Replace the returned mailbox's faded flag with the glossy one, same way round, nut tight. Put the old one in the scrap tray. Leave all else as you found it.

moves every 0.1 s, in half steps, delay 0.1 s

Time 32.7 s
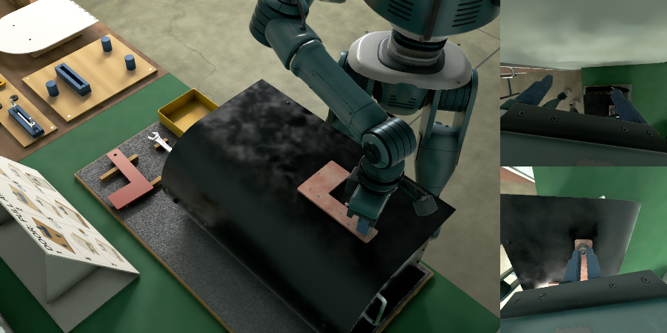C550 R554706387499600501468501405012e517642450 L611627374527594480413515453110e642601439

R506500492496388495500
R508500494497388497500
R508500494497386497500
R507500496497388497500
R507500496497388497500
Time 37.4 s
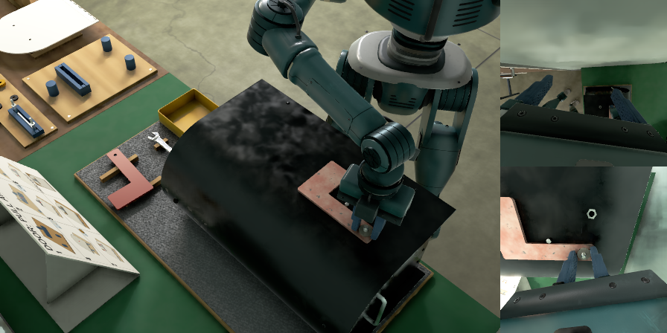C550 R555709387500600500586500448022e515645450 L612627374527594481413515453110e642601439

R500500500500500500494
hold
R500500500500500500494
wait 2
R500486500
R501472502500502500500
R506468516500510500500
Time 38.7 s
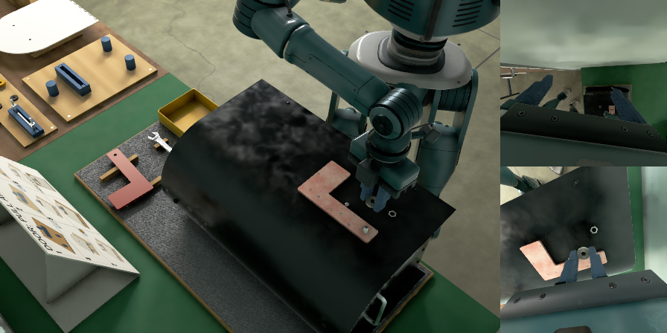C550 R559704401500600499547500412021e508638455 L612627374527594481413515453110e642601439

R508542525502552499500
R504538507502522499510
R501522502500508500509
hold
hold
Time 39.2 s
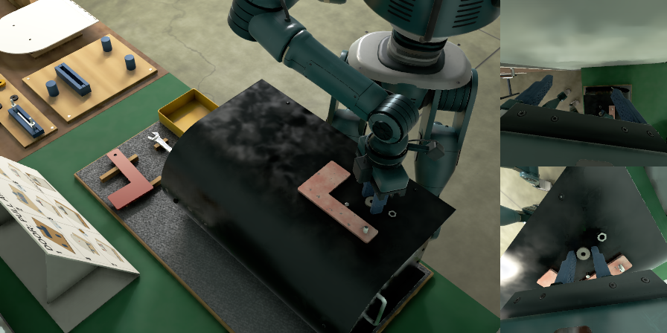C550 R560711404500600500523500403030e507641455 L612627374527594481413515453110e641601439

hold
hold
R499476498500512500500
R497452497500530500514
R487448488502560499500
R473464478502586499500
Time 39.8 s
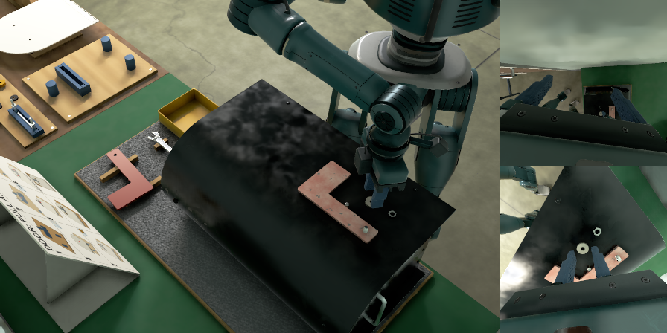C550 R559704403500600500500500400039e507637456 L612627374527594481413515453110e641601439

R466482469500596500500
R460496465500594500500
R460500465500576500500e506494498
R466500469500554500500
R480498480500528500500
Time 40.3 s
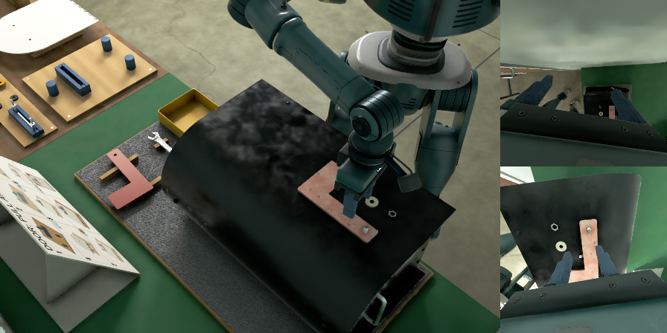C550 R549701394500600500431500427044e508635456 L612627374527594481413515453110e642601439

hold
hold
hold
R498522501489500491500
R500542503479500481500
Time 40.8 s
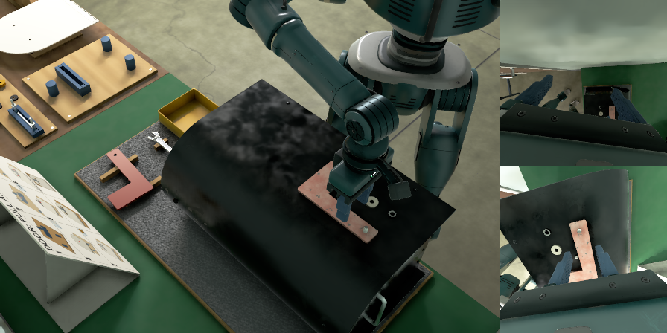C550 R548703393503600497428500430044e506636457 L612627374527594481413515453110e642601439

R498546504484500485500
R501538502
R503522500499500498500
hold
hold
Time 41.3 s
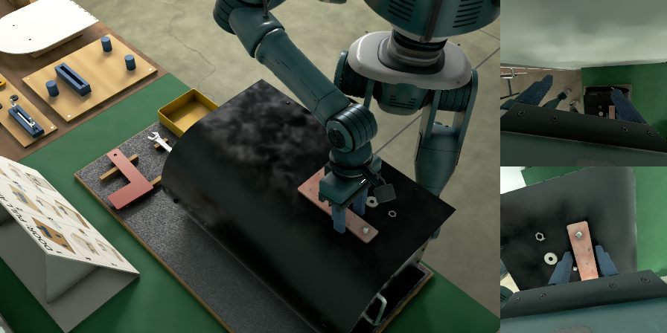C550 R548711394510599490428500430044e500641460 L612627374527594481413515453110e642601439

R500500500500500500460
R500500500500500500460
R500500500500500500460
R500500500500500500466
hold
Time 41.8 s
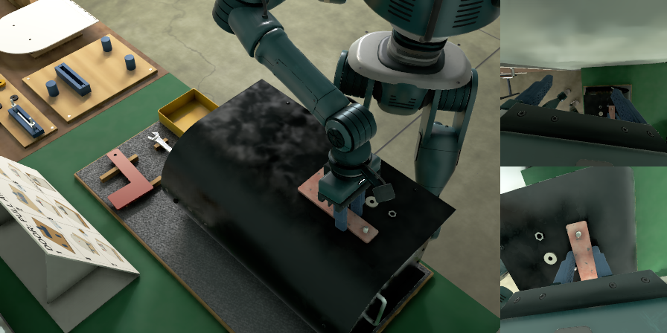C550 R548711394510599490428500430032e500641460 L612627374527594481413515453110e641601439

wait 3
R500480500
R498460501
R490450513
R480454532
R461466559
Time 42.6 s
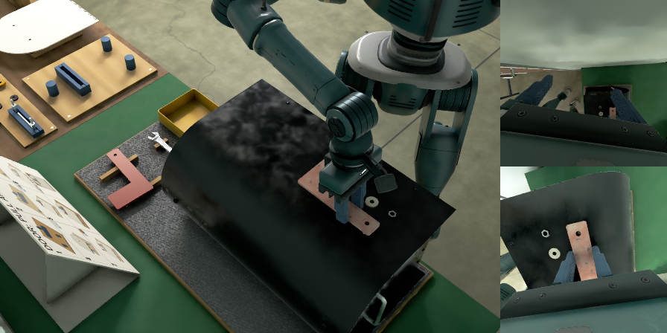C550 R547703396510599489428500430032e497636463 L612627374527594481413515453110e642601439

R443480585
R432492602e424490590
R429498608e426498602
R429500608501498502500e433508609
R427502609
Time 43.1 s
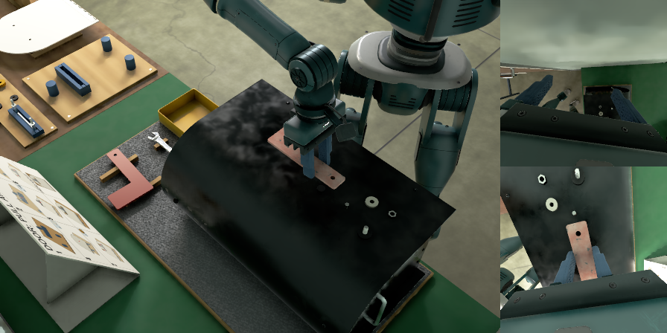C550 R533699418510599489428500430032e481634482 L612627374527594481413515453110e642601439

R427502612503496500500
R427502612503494500500
R427500612501494502500
R427502612501494502500
R427502612504494502500
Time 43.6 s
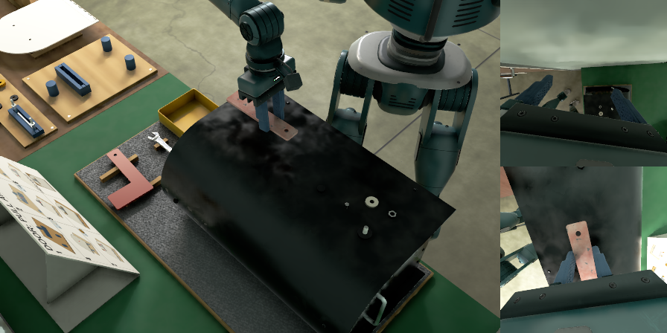C550 R514699447511599489431499427032e468644517 L612627374527594481413515453110e642601439

R427502612504494502500
R427500612503494500500e538582628
R428502613503494500500
R430506612503494500500e562562610
R428514610503494500500e568522605
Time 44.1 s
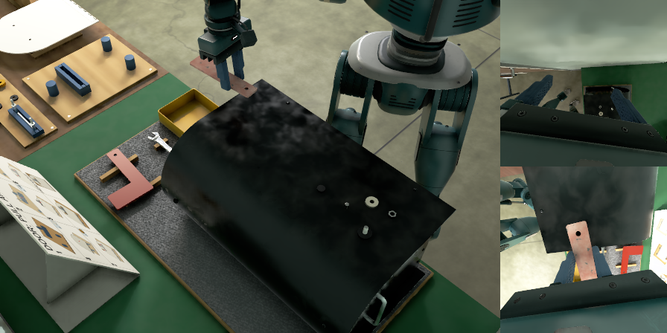C550 R493699480512599490436500423032e479668560 L612627374527594481413515453110e642601439

R435540600504496502500e570492601
R445570583503496503500
R465600551503494503500
R483620523e522506520
R494620508501498502500e508508506
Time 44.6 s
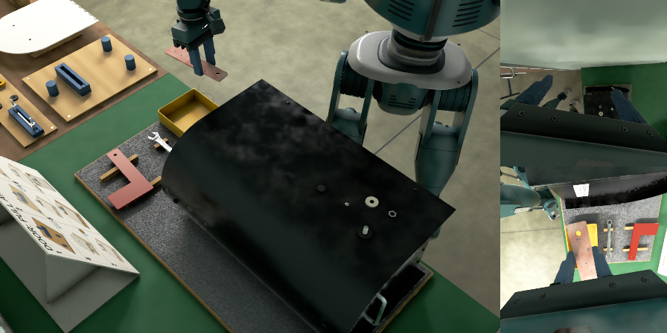C550 R479717500511599492440500420032e493668577 L612627374527594481413515453110e642601439

R498612501e497504497
R500592500e491504489
R500564500e491504489
R500532500e496502495
R498510501e499500498
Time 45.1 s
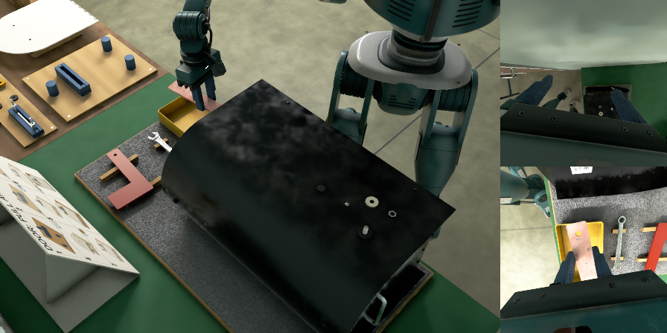C550 R479742500511599492440500420032e492669576 L612627374527594481413515453110e642601439

Re500500500
hold
R500502500
R496522501
R491546505500498500500e492504491
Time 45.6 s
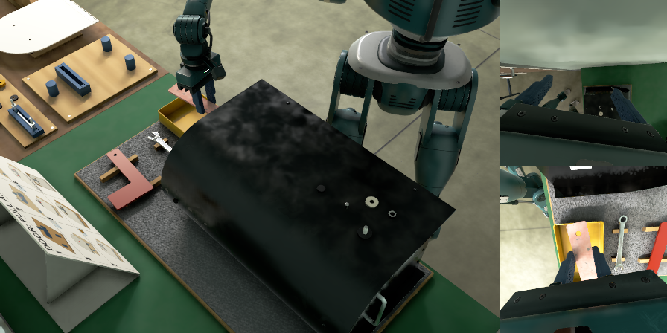C550 R479743500511599491440500420032e492669575 L612627374527594481413515453110e642601439

R488566508e491512486
R488574508e489514483
R492572506500500500500e486512480
R496568501e462480461
R497558497e431434428
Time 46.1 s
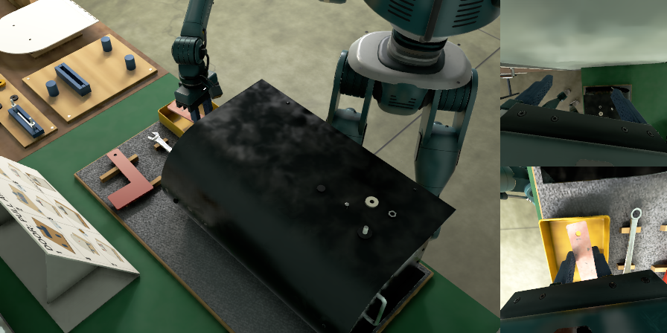C550 R477759502512599492441500419032e489672572 L612627374527594481413515453110e642601439

R500548497500500500510e428426412
R504532499499500498505e457456437
hold
hold
hold
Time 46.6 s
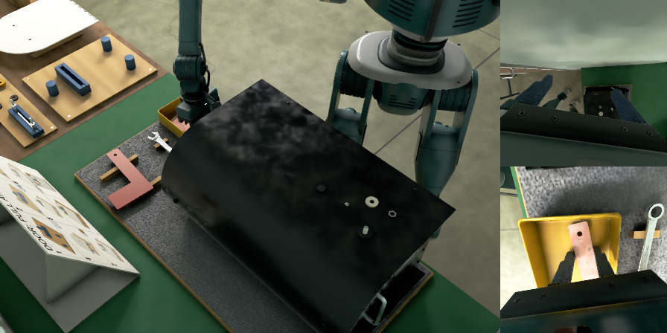C550 R477770502512599491441500419037e476659556 L612627374527594481413515453110e642601439

hold
hold
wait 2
R500474500e507492515
R497442500500502500500e516476534
R490416495501516502500e526474549
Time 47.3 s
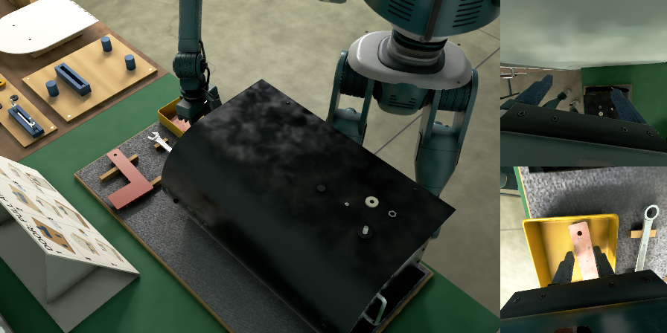C550 R477766502512599491441500419037e477659558 L612627374527594481413515453110e642601439

R481408487501536502505e529482549
R465436472501568502500e513498518
R451474460504596502500e492508488
R444494456504610502500e481510471
R448500457504614502500e476510460
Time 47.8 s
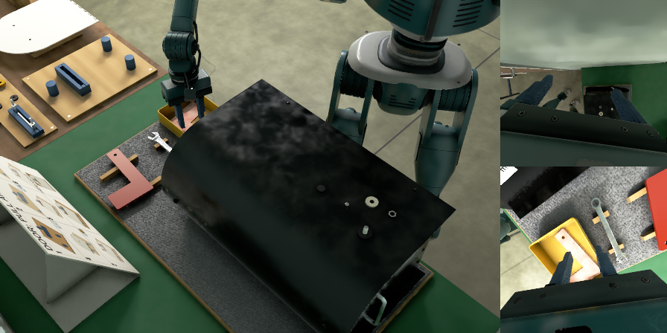C550 R466751494503599489403501475042e479656562 L612627374527594481413515453110e642601439

R452502462503614500500e477508457
R456502467503612500500e477504454
R457502468504612499500e475494448
R459502467503612497500
R462504467502612496500
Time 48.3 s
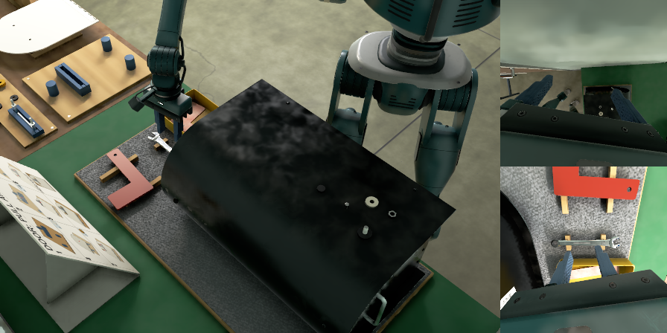C550 R454752485495600495431500572042e473656549 L612627374527594481413515453110e642601439

R460502465500612494500
R460502465500612494500
R459504464500612494500
R455504459499612496500
R452504459499610496500
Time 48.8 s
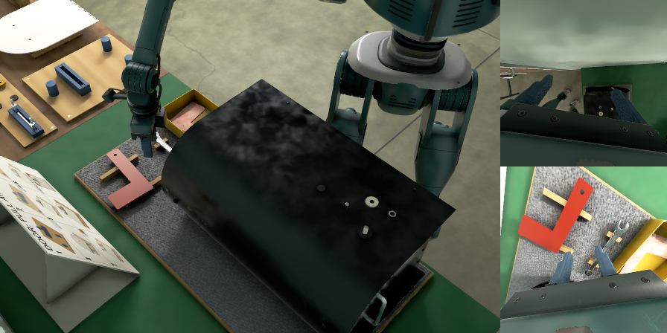C550 R443753475498600501528500596042e469656532 L612627374527594481413515453110e642601439

R454502458497598497500
R459502461497578497500e496502440
R475502477499546498500
R491500492
R498500501
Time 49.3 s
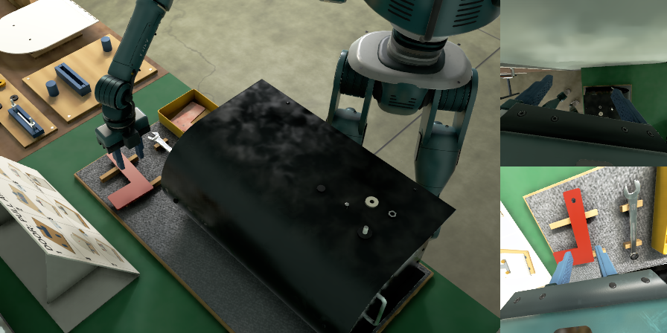C550 R434753467500600500577500564042e468657520 L612627374527594481413515453110e642601439

hold
R498504501
R498520504
R497538505500500500500
R495552507
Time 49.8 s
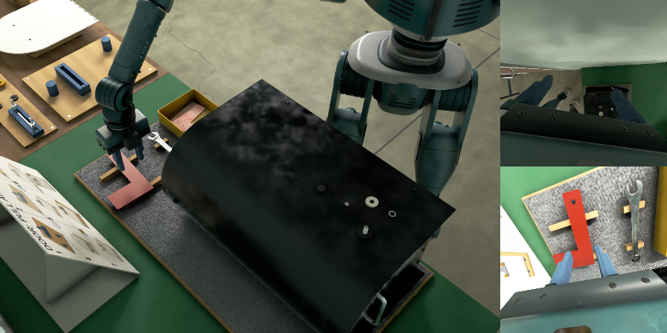C550 R434756468500600500576500564042e468658520 L612627374527594481413515453110e642601439

R495556504
R497548503
R498534501
R500518500
hold
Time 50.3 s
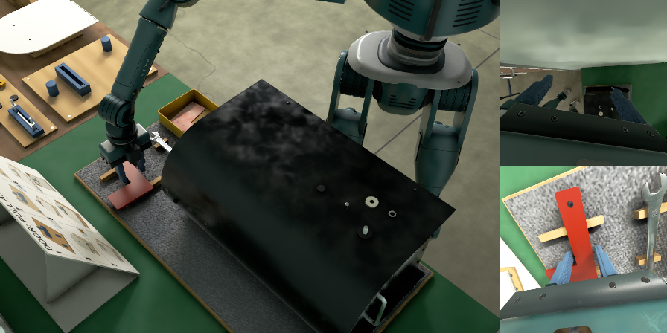C550 R433768469500600500577500564042e469664512 L612627374527594481413515453110e642601439

R500500500
R500500500500500500460
R500500500500500500460
R500500500500500500460
hold
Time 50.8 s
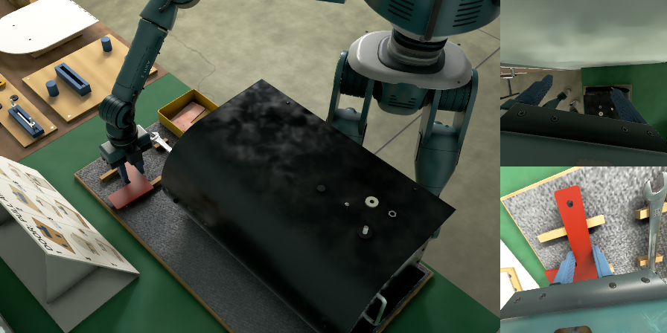C550 R433768468500600500577500564033e469664512 L612627374527594481413515453110e642601439

hold
hold
R500472500
R500442500
R498412501
R500390503
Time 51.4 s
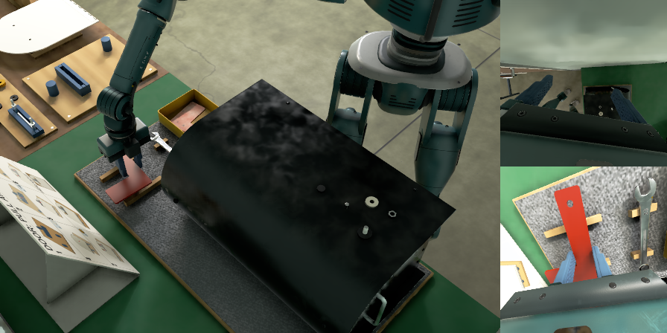C550 R433757469500600500576500564032e468659519 L612627374527594481413515453110e642601439

R500378500
R500372500500498500500
R501370502500484500500
R501370502502464499500
R507372496502444499500
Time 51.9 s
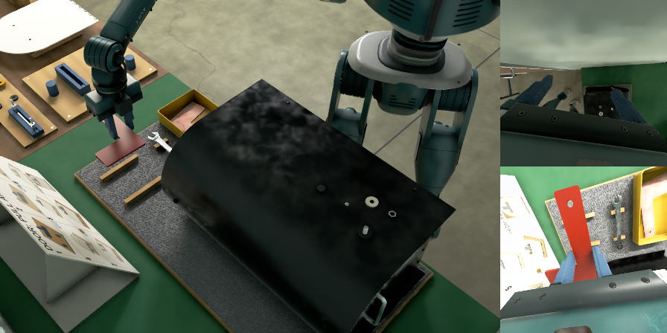C550 R433723469500600500568500574032e469654534 L612627374527594481413515453110e642601439

R519376489500428500500
R549398474500416500500
R579424457502408499500
R598458443501402502500
R609484437500400500500
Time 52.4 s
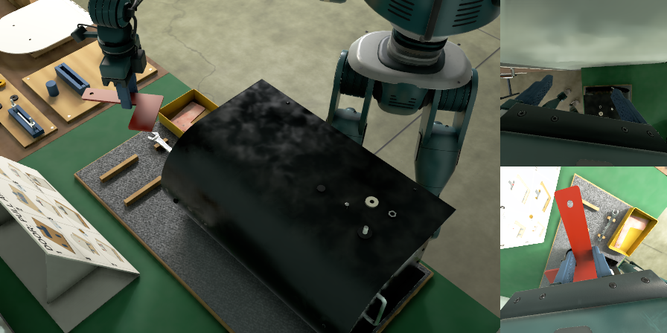C550 R448699460499600500496500600032e469652532 L612627374527594481413515453110e642601439

R610498435500400500500
R607500438500400500500
R607500441502400499500e500480445
R606500442500400497500e502474438
R606498439499400498500e504480431
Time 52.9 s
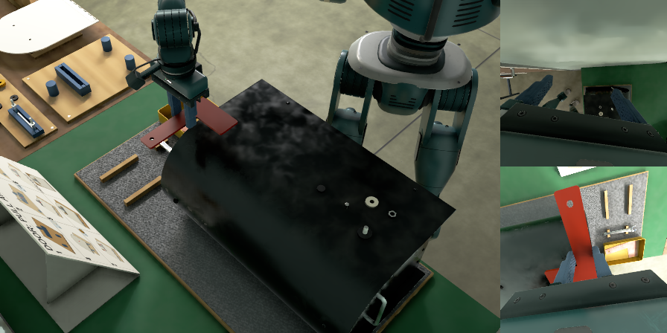C550 R478699444500600500416500554032e468648518 L612627374527594481413515453110e642601439

R607498438500402500500e509484421
R612500437500402500500e516482413
R614500437499404498500e525480406
R614500437499410498500
R612498437500418500500
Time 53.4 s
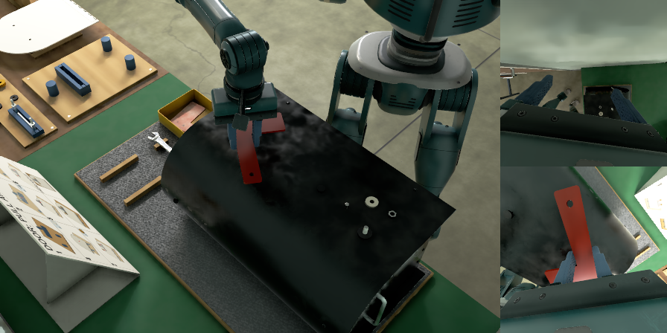C550 R508699427500600500405500468032e474643494 L612627374527594481413515453110e642601439

R613498436500426500500
R614500437499438498500
R610504441499462498500
R597510447
R571520461
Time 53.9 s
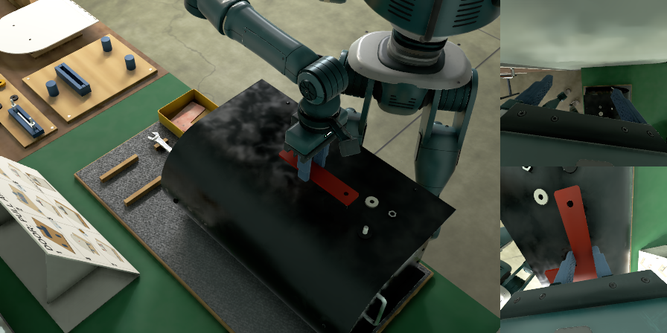C550 R535700412500600500430500429032e486642473 L612627374527594481413515453110e642601439

R546528474e533504467
R519518489
R505504496
hold
hold
R491502486
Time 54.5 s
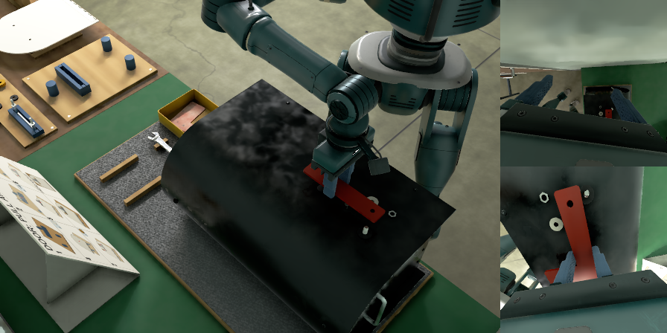C550 R543704408500600500429500429032e494643464 L612627374527594481413515453110e642601439

R482502473
R484506472
R490510479
R497514490
R497516497
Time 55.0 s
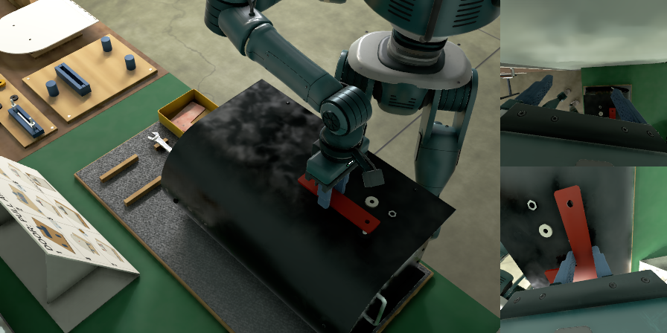C550 R540706402500600500429500429032e496645462 L612627374527594481413515453110e642601439

R499516498
R498516501
R498516501
R498514501
R500508503500502500500
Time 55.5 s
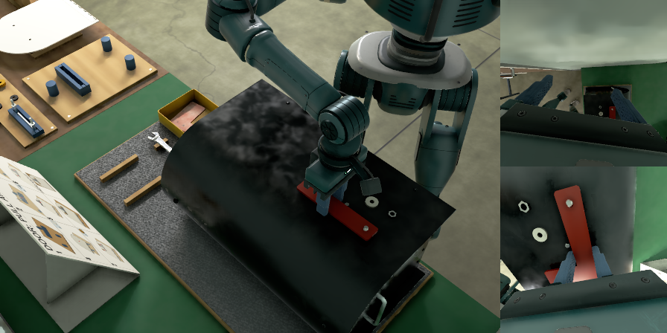C550 R540710402500600500429500429032e496646462 L612627374527594481413515453110e642601439

R501502502500504500500
hold
hold
R498502501
hold
R498502501500500500510
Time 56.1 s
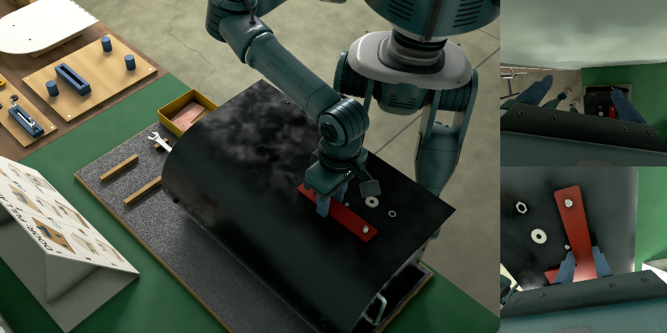C550 R541711402500600500428500431032e496647462 L612627374527594481413515453110e642601439

R498502501500500500509
hold
hold
R502496499
R503476500
R506454500500492500492
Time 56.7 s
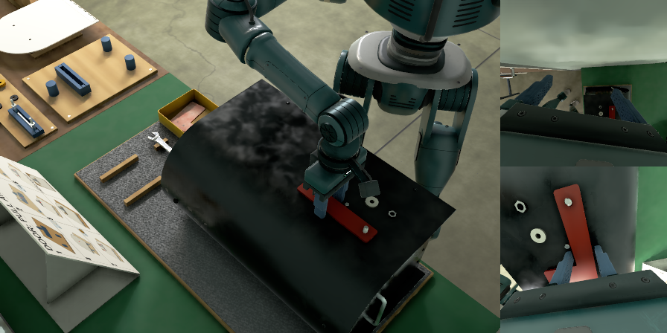C550 R540710402500600500428500431041e496646462 L612627374527594481413515453110e642601439

R520454502500460500500
R538468505500426500500
R546484505500408500500
R546496505500406500500
R545500504500406500500
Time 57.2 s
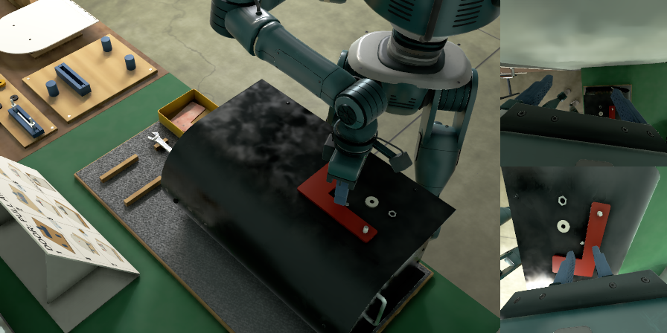C550 R548702403500600500476500403033e500644460 L612627374527594481413515453110e642601439

R548500504500408500500
R545504504500420500500e525496484
R538508505500436500500e522496486
R523506502500462500500e512502492
R508502501e503504497
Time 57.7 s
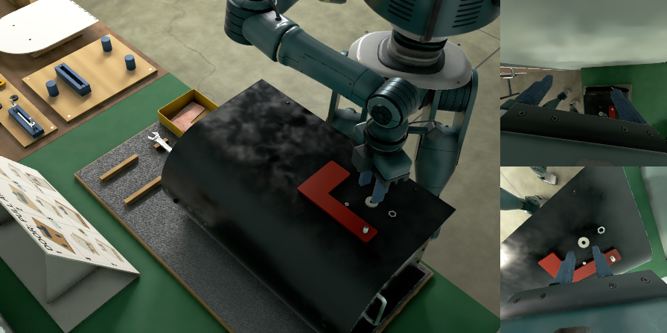C550 R560703404500600500546500411033e505644456 L612627374527594481413515453110e641601439

hold
hold
R500520500
R500540500
R501544502
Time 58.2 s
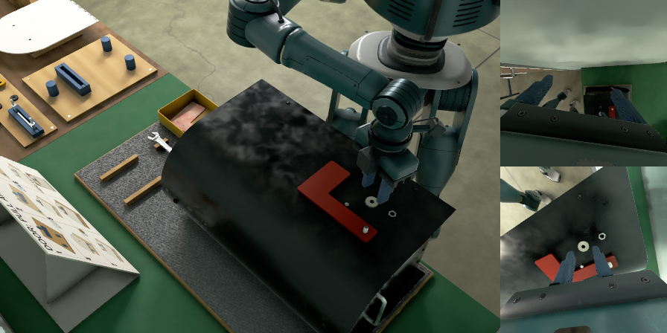C550 R560706404500600501548500412033e505646455 L612627374527594481413515453110e642601439

R500532500
R500518500
hold
R500502500498500501494
hold
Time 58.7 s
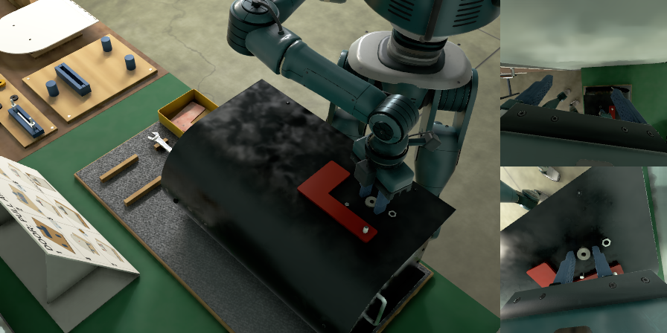C550 R560711404500600500548500412033e505648455 L612627374527594481413515453110e642601439

R500502500500500500494
hold
R499502498500500500494
hold
R499502498500500500494
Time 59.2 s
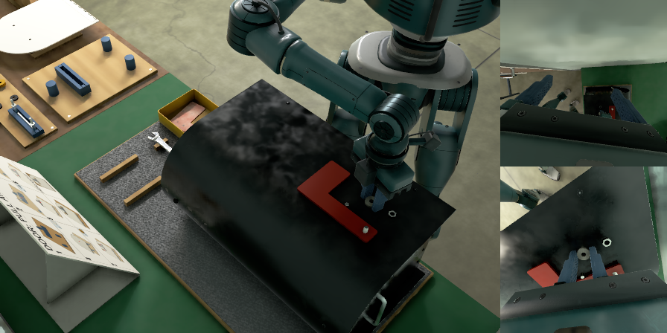C550 R560711405500600500548500412022e505648455 L612627374527594481413515453110e642601439

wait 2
R500478500
R500454497500496500500
R496436485499480498500
R490434469500464500500
R482454447500454500500
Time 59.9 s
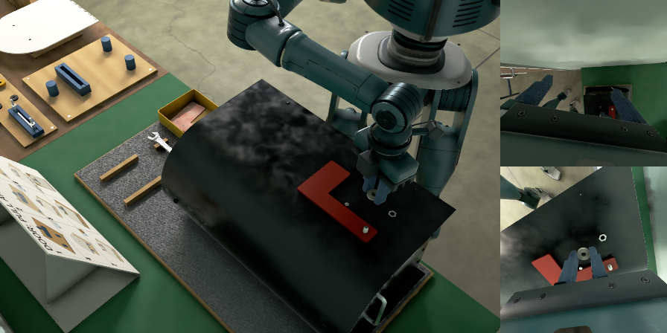C550 R560701402500600500557500418023e507643455 L612627374527594481413515453110e642601439

R479480432500452500500
R480496439500462500500
R485500455500476500500
R492500475498488501500
hold
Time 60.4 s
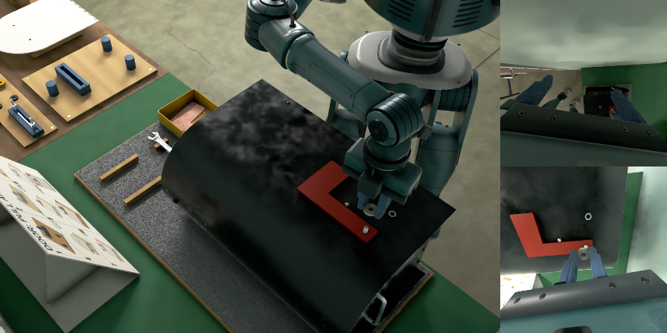C550 R555696388500600501580500440022e515644451 L612627374527594481413515453110e642601439

hold
hold
R499520498
R497540497
R499546498
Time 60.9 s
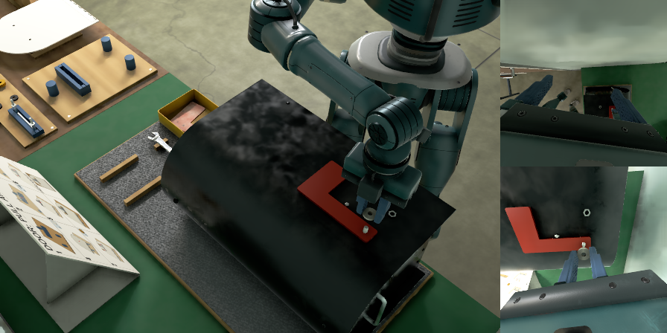C550 R555699387500600500581500441022e515646451 L612627374527594481413515453110e642601439

R499540498
R500530500
R500520500
R500518500
R500514500
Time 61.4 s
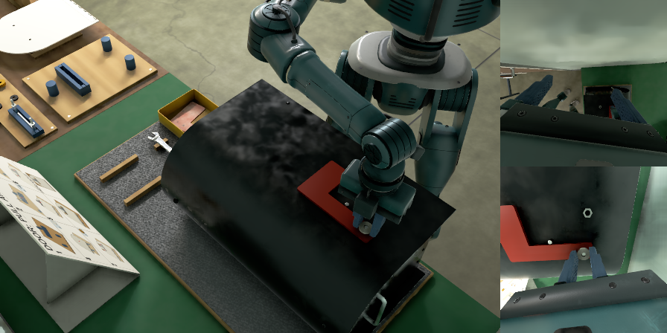C550 R555708387500600500581500441022e514650450 L612627374527594481413515453110e642601439

hold
R500502500
hold
hold
R500502500500500500510
R500502500500500500507
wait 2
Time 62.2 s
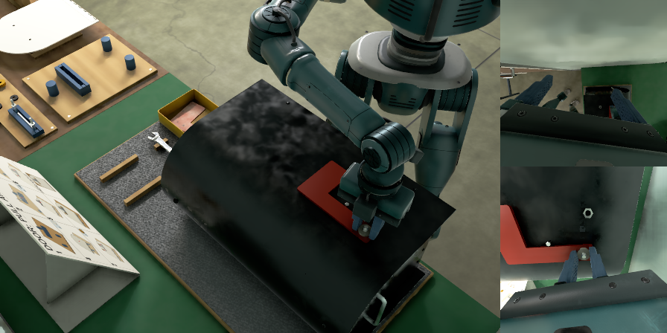C550 R555709387500600500581500441023e514650450 L612627374527594481413515453110e642601439

hold
hold
R501490502502498499500
R507466505500494500500
R524456516499482498494
R553472534500468500500
